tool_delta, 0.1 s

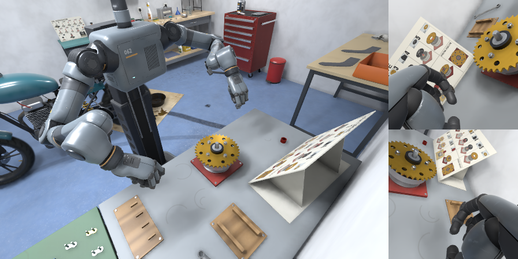R -169 477 313, 0 100 0, 100 0 0, 7, tips 17 30 108, 25 63 109, 6 44 74, -13 40 67. L 170 475 704, 15 99 2, -31 3 95, 8, tips 17 -29 108, 25 -64 109, 6 -44 75, -13 -40 67. Base. Camera 668, -4 66 75, 100 6 0

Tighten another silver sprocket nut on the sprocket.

R500500500500500500501t500500500i500500500m500500500r500500500 L542468499500495496501t500500500i500500500m500500500r500500500 B500500500
